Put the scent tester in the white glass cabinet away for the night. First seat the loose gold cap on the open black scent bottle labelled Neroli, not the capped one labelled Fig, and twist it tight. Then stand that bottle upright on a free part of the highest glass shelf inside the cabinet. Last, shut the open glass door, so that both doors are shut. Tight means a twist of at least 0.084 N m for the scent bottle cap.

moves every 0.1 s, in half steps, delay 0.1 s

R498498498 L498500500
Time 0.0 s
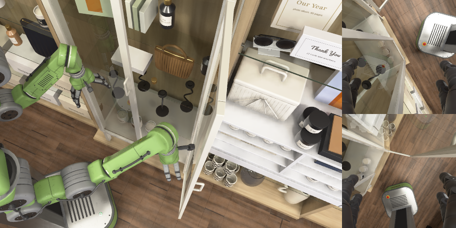C565 R509784337514599506510504401126t518426647i518574647m482574647r482426647e433751308 L424793411515599497419511442126t518574647i518426647m482426647r482574647e354766381

R498502500 L498502500
R498512500e500514500 L498512498e500514500
R498526500e500528500 L498526498e500528500
R498540498e500540500 L498540498e500540500
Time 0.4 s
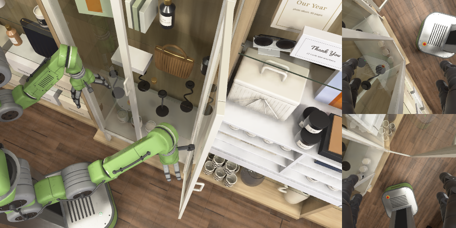C565 R509786338514599506510504401126t518426647i518574647m482574647r482426647e433752308 L424795411515599497419511442126t518574647i518426647m482426647r482574647e354767381

R498548498e500548500 L498550500e500548500
R498556498e498554500 L498556500e500556500
R498550500e500550500 L498550500e500552500
R498544500e500546500 L498544498e500546500
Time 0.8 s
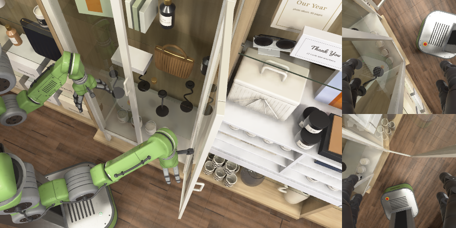C565 R509796337514599505510504401126t518426647i518574647m482574647r482426647e433762308 L424806411515599497419511442126t518574647i518426647m482426647r482574647e354777381

R498540500e500542500 L498542498e500542500
R498542498e500544500 L498542498e500544500
R498542498e500544500 L498542500e502544500
R498542500e500544500 L498542500e500542500
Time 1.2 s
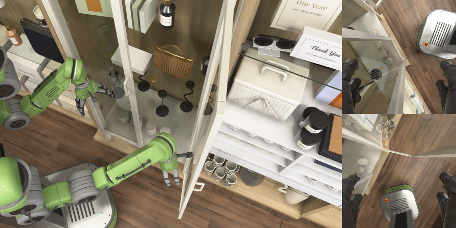C565 R509805337514599506510504401126t518426647i518574647m482574647r482426647e433771308 L424815411515599497419511442126t518574647i518426647m482426647r482574647e354786381

R498540500e500542500 L498540498e500540500
R498540500e500540500 L498540498e500542500
R498538498e500540500 L498540500e502542500
R498540498e500542500 L498540500e502542500
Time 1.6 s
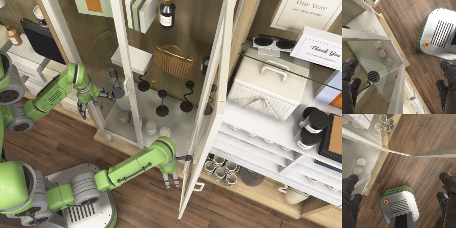C565 R509813337514599506510504401126t518426647i518574647m482574647r482426647e433779308 L424822411515599497419510442126t518574647i518426647m482426647r482574647e353795381

R498538500e502540500 L498538498e500540500
R498530500e502536502 L500530498e502534502
R498516500e504524502 L500516500e502520502
Re502508500
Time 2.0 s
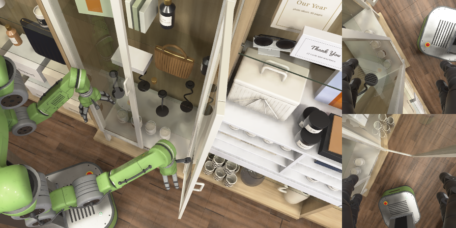C565 R509821338514599506510504401126t518426647i518574647m482574647r482426647e433788308 L424831411515599497419511442126t518574647i518426647m482426647r482574647e354803381

Re500500500 Le500502500
hold
hold
hold
R501492510500498496500t500505500i500495500m500495500r500505500
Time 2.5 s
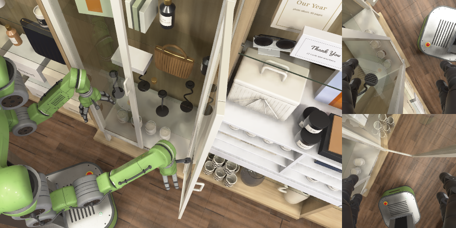C565 R509821337514599506510504401126t518426647i518574647m482574647r482426647e433789308 L424831411515599497419511442126t518574647i518426647m482426647r482574647e354804381

R504484526502494492500t500511500i500489500m500489500r500511500 L498500498
R505470550503488488500t500512500i500489500m500489500r500511500
R506458568505484484500t500510499i500489499m500489499r500511499
R505450582507482480500t500507500i500489500m500489500r500511500
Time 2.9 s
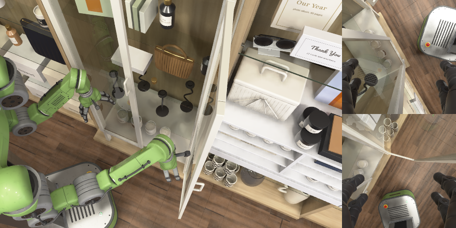C565 R510817345520598508516505401109t518438647i518563647m482563647r482437647e434788310 L424831411515599497419511442126t518574647i518426647m482426647r482574647e354804381

R501448588509482477500t500505500i500489500m500489500r500511500
R497442588511482477500t500505500i500488500m500488500r500512500
R495440588513482479500t500506500i500489500m500489500r500511500
R493440585515482479500t500507500i500489500m500489500r500511500
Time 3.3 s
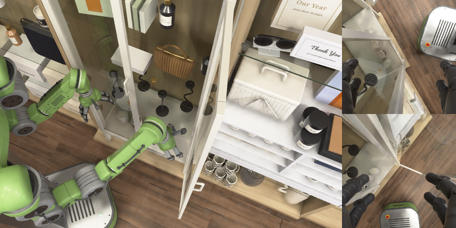C565 R510806363532593517529507405088t518445647i518549647m482549647r482451647e434787316 L424831411515599497419511442126t518574647i518426647m482426647r482574647e354804381

R493438583517484479500t500508500i500495500m500495500r500505500
R493436581519484479500t500509500i500495500m500495500r500505500
R497434580521486479500t500509500i500496500m500496500r500504500
R501434580523488477500t500499500i500495500m500495500r500505500
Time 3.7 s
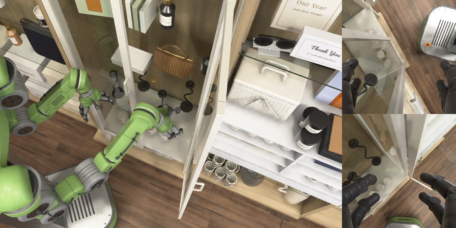C565 R510795379541586529540512409073t518453647i518542647m482542647r482458647e435786322 L424831411515599497419511442126t518574647i518426647m482426647r482574647e354804381

R507434580523490477500t500512499i500477496m500477496r500523496
R511438579522490475500t500504500i500499500m500499500r500501500
R515440581520492475500t500512499i500489498m500489498r500511498
R521444583516492475500t500498500i500511501m500511501r500489501
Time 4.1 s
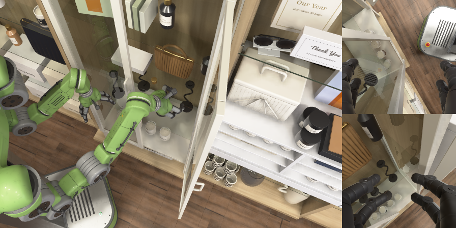C565 R511781396551573545549517415049t518463646i518528645m482528645r482472645e436785328 L424831411515599497419511442126t518574647i518426647m482426647r482574647e354804381

R529446582514492475500
R539452580512492473500
R549456577510494473500
R554462569508494475500
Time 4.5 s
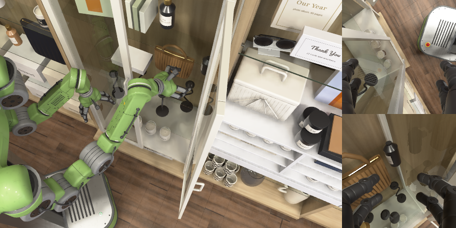C565 R518769416561557555558516420060t518461646i518538646m482538646r482462646e439782337 L424831411515599497419511442126t518574647i518426647m482426647r482574647e354804381

R554466559507496478500
R543474541505496482500
R530482526505498488500
R515492509
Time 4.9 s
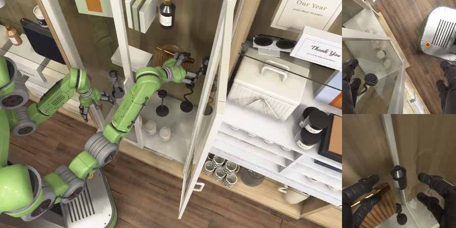C565 R528763428566547559562511422061t518461646i518539646m482539646r482462646e444777343 L424831411515599497419511442126t518574647i518426647m482426647r482574647e354804381

hold
R500498496500500498500
hold
R500498498t500503500i500497500m500497500r500503500
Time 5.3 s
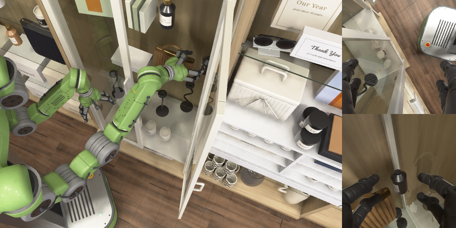C565 R530762429567545559562510422061t518461646i518539646m482539646r482461646e445776344 L424831411515599497419511442126t518574647i518426647m482426647r482574647e354804381

R506496502t500508500i500492500m500492500r500508500
R514494507500498498500t500512500i500488500m500488500r500512500
R527496514498498494500t500512500i500488500m500488500r500512500
R535500520498498494500t500504499i500494499m500494499r500506499
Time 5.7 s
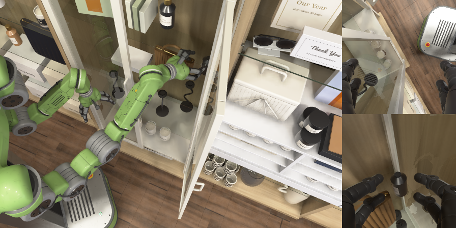C565 R532761431567545559563510423044t518470647i518530646m482530646r482470646e446775345 L424831411515599497419511442126t518574647i518426647m482426647r482574647e354804381

R542504523498498494500t500514496i500479494m500479494r500521494
R542510527498498494500t500502500i500498500m500498500r500502500
R536518528496498494500t500510498i500487497m500487497r500513497
R530520528496498496500t500496502i500507503m500507503r500493503
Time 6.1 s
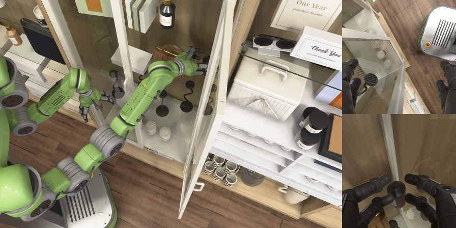C565 R539762436568544559564506423020t518480644i518517643m482517643r482483643e450769348 L424831411515599497419511442126t518574647i518426647m482426647r482574647e354804381

R522522529494500500500
R518522529494502502500
R516522527492504502500i500504501m500504501r500496501
R514520525492504502500
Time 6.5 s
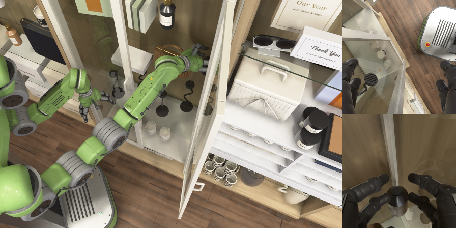C565 R545768443568547557564502423030t518477646i518523646m482523646r482477646e453762352 L424831411515599497419511442126t518574647i518426647m482426647r482574647e354804381

R507514518494502502500
R503508510
R500504502500500502500
hold
